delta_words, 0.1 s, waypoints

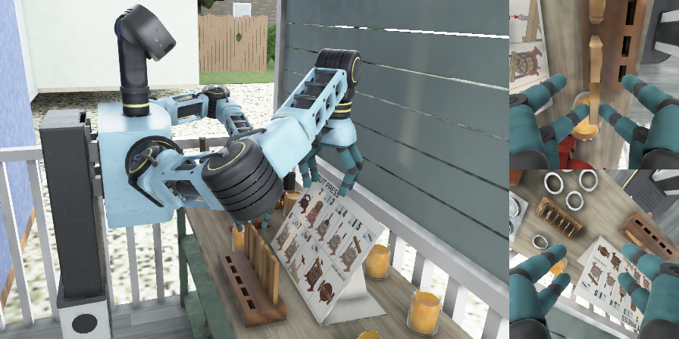R 153 308 787, 0 100 0, -84 0 54, 57, tips 19 -37 131, 19 37 132, -19 36 131, -19 -36 131. L -1 578 1134, 0 100 0, -95 0 -32, 57, tips 19 37 131, 19 -37 131, -19 -12 130, -19 12 130. Base. Camera 742, 1 34 94, 100 -2 0

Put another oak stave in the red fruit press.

R right 0 cw 1 close 1t500500500i500500500m500500500r500500500 L right 2 up 54 away 3 close 1t500500500i500500500m500506498r500494498 B500499500
